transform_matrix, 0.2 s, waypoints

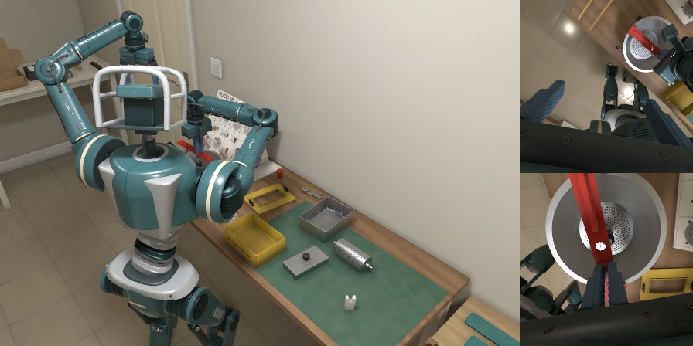R 397 65 214, 0 0 -100, 91 -40 1, 7. L 341 240 484, 0 0 -100, 0 -100 0, 110. Base. Camera -800 -674 1020, 77 31 -55, 37 -93 0
right matrix: 0.404 0.915 0.004 0.397 0.915 -0.404 -0.003 0.065 -0.001 0.005 -1.000 0.214; gripper: 0.007
left matrix: 1.000 0.002 0.001 0.341 0.002 -1.000 0.000 0.240 0.001 0.000 -1.000 0.484; gripper: 0.110
base: 0.000 0.000 0.000

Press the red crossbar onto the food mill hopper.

right matrix: 0.404 0.915 0.005 0.399 0.915 -0.404 -0.002 0.063 0.000 0.005 -1.000 0.212; gripper: 0.000
